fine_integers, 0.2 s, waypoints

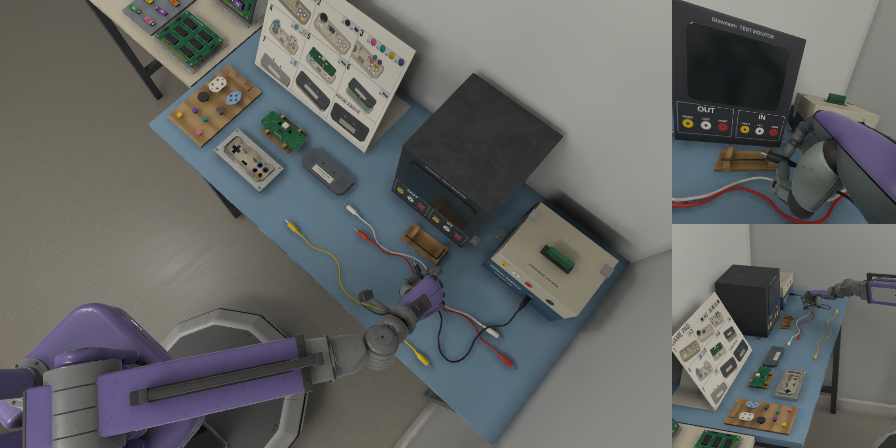R 629 -285 68, 51 30 -81, 82 -45 35, 0, tips 17 37 104, 20 57 103, 7 32 72, -8 30 66, -17 31 58. Base. Camera 370 -277 1056, 22 21 -95, 64 -77 -2
62948,-28517,6847,24712,16275,9580,0,1750,3651,10414,1961,5717,10345,694,3231,7191,-790,2956,6575,-1724,3076,5810,0,0,0

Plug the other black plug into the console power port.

63687,-32073,7644,24614,13786,9841,21,1758,4033,10129,2047,5136,10045,693,3237,6990,-790,2856,6275,-1681,3078,5759,16,-12,2
